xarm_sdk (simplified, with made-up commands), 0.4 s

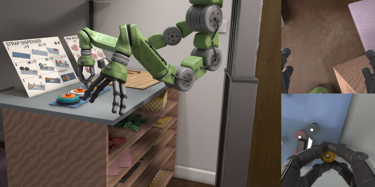R 680 -173 49, 0 -1 -100, 100 4 0, 0, tips 20 -6 147, 18 4 146, -18 9 148, -18 0 144. L 425 542 132, 30 30 -91, 82 -57 8, 126, tips 18 74 147, 18 -74 147, -18 -74 147, -18 74 147. Base. Camera 182 1621 449, 10 -96 -24, -99 -11 3
right.set_servo_cartesian([679.5, -173.3, 49.3, -180.0, 0.3, 92.3])
right.set_gripper_position(0)
right.move_thumb(19.9, -5.7, 147.0)
right.move_index(18.4, 4.1, 146.3)
right.move_middle(-18.4, 8.6, 147.7)
right.move_ring(-18.4, -0.4, 143.8)
left.set_servo_cartesian([425.3, 541.7, 132.5, 174.8, -24.3, 57.1])
left.set_gripper_position(850)
left.move_thumb(18.4, 74.0, 146.6)
left.move_index(18.4, -74.1, 146.5)
left.move_middle(-18.4, -74.1, 146.5)
left.move_ring(-18.4, 74.1, 146.5)
base.move(0.0, 0.0, 0.0)

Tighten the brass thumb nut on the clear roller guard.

right.set_servo_cartesian([678.7, -172.6, 49.5, -179.9, 0.3, 94.8])
right.move_thumb(19.0, 3.4, 141.0)
right.move_index(18.4, -7.9, 139.3)
right.move_middle(-18.4, -8.2, 138.8)
right.move_ring(-18.4, 5.7, 139.8)
left.set_servo_cartesian([425.3, 541.8, 132.4, 174.8, -24.3, 57.1])
